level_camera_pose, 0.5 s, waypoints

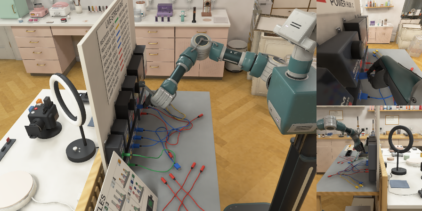R -97 793 1111, -58 79 21, 30 -3 95, 0, tips 8 47 120, 15 61 126, 7 44 63, -10 43 56, -22 42 51. Base. Camera 972, -2 58 81, 100 3 0
R476698528442579521530497595000t500500500i500500500m500500500r500500500l500500500 B500500500

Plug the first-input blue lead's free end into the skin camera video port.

R475699527440578519529499596000t511523487i508463480l500500501 B500500501
